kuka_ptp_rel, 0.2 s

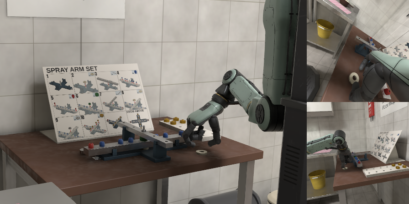R joints 21 -9 113 38 -104 -86, 384 12 23, -1 0 -100, 27 96 0, 29, tips 22 23 129, 22 90 130, 8 53 90, -13 49 79. Torso joints 753. Base. Camera -860 998 487, 83 -52 -19, -53 -85 3

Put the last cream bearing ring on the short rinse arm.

PTP_REL {A1 0.00, A2 -0.24, A3 -2.72, A4 -0.40, A5 2.35, A6 -1.86}
GRIP(28.7)
